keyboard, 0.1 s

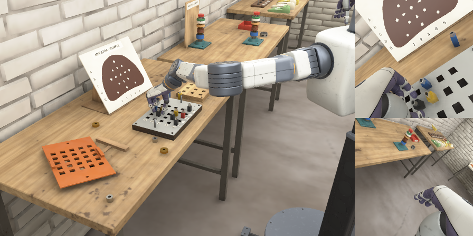R 772 398 1666, 0 100 0, 2 0 100, 96, tips 15 -12 123, 21 106 124, 4 106 125, -13 107 122, -28 104 102. L -75 676 1264, -1 100 0, 92 1 -39, 14, tips 15 -26 125, 15 -66 125, 7 -44 64, -10 -42 57, -22 -41 52. Base. Camera 726, 0 49 87, 100 0 0

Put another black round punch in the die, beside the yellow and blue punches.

L> x1 middle 0 1 4 little 1 2 3
